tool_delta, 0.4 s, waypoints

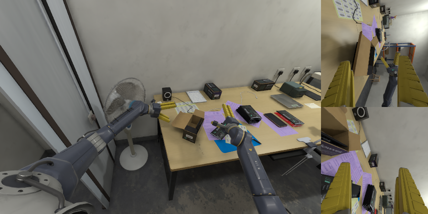R 389 557 632, -4 18 98, 33 -93 18, 110. L 86 586 681, 95 28 15, 27 -96 5, 110. Camera 747, 0 62 79, 100 0 0

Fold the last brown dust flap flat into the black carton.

R491491536500499500500 L492449530492498501501
